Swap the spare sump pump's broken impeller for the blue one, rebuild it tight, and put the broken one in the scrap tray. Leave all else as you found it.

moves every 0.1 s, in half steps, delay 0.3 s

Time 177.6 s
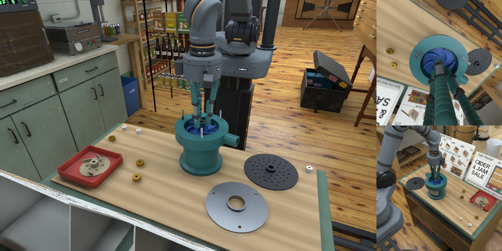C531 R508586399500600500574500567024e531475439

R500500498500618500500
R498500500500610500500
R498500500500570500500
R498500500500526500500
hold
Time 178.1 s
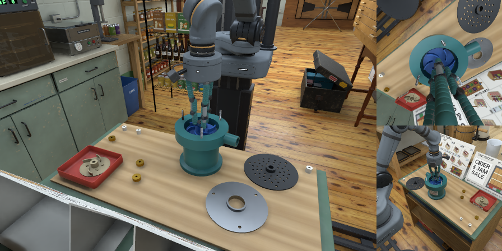C531 R508586399500600500593500464024e533477440

hold
R498500500500496500510
R498500500500484500509
R500500500500446500500
R502500500500404500500
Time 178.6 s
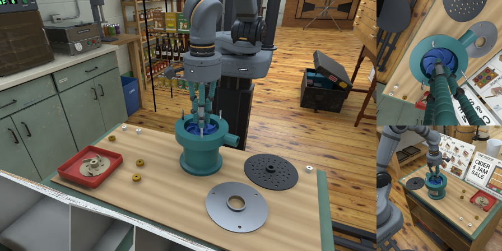C531 R508586399500600500584500445024e533478440

R502500500500384500500e498500500
R500500500500382500500
R500500500500380500500
R500500500500380500500
R500500500500382500500
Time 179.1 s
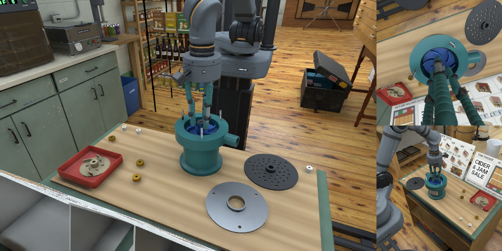C531 R508587399500600500599500514033e533477440

R500500500500382500500
R500500500500382500500
R500500500500380498500
R500500500500380498500
R500500500500382500500
